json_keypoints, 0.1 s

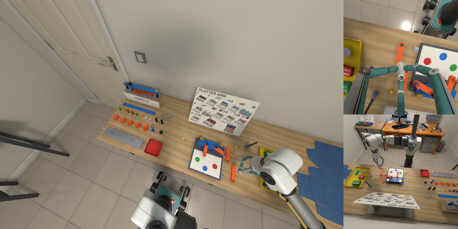R 478 -313 938, -1 0 -100, 17 98 0, 15, tips 0 -13 199, 13 7 199, -11 7 199. Base. Camera 234 22 1683, 44 24 -87, 47 -88 -1
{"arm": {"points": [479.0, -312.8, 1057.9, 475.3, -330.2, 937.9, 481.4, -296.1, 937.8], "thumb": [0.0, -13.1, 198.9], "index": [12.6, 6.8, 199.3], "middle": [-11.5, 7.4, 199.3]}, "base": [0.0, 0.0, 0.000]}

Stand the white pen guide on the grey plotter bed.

{"arm": {"points": [479.2, -313.4, 1057.6, 476.7, -323.5, 937.7, 480.3, -303.3, 937.6], "thumb": [0.0, -2.6, 195.6], "index": [-2.5, -1.1, 193.2], "middle": [4.0, -1.2, 193.3]}, "base": [-15.0, 49.4, 0.001]}
